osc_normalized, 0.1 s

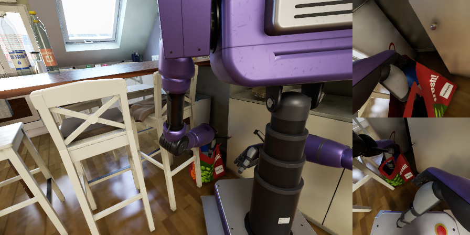R 405 -4 322, -14 69 -71, 89 -22 -39, 168, tips 26 -19 216, 37 182 218, 7 183 219, -22 184 213, -49 181 180. L 726 149 249, 9 6 -99, -99 7 -9, 93, tips 26 -18 218, 37 -137 219, 7 -137 219, -22 -135 212, -49 -136 191. Camera -513 372 1105, 92 3 -38, 0 -100 -8

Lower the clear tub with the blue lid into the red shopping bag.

[0.000, 0.000, 0.000, 0.000, 0.000, 0.000, -1.00, 0.000, 0.000, 0.000, 0.000, 0.000, 0.000, 0.000, 0.000, 0.000, 0.000, 0.000, 0.000, 0.000, 0.000, 0.000, 0.002, 0.001, -0.083, 0.000, 0.000, 0.000, 0.07, 0.006, -0.003, 0.001, 0.000, 0.000, 0.000, 0.000, 0.000, 0.000, 0.000, 0.000, 0.000, 0.000, 0.000, 0.000]
